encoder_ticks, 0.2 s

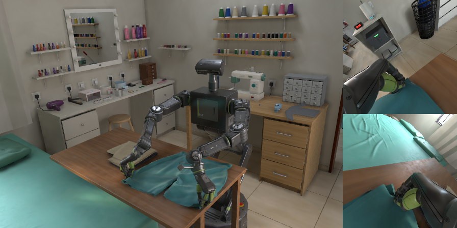R joints 87 5 -109 38 -117 71 -79, 707 -159 800, 12 6 -99, 57 -82 2, 0, tips 16 31 124, 20 47 125, 4 46 125, -13 47 122, -28 49 109. L joints 83 26 -93 50 51 -83 112, 677 331 812, 18 -5 -98, -19 -98 1, 0, tips 15 -37 126, 21 -50 125, 4 -52 126, -13 -47 122, -28 -49 110. Torso joints 325. Base. Camera 1557 911 1644, -72 -61 -34, -63 78 -5
3036,2105,808,2481,717,2857,1154,0,16,31,124,20,47,125,4,46,125,-13,47,122,-28,49,109,2998,2341,984,2614,2633,1109,3326,0,15,-37,126,21,-50,125,4,-52,126,-13,-47,122,-28,-49,110,325,0,0,2048

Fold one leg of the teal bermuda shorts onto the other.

3036,2113,808,2488,717,2854,1154,0,17,44,121,20,40,121,5,43,124,-13,47,122,-28,49,109,3006,2366,962,2628,2641,1149,3345,0,16,-56,120,20,-41,122,4,-48,123,-13,-48,122,-28,-49,110,326,0,0,2048
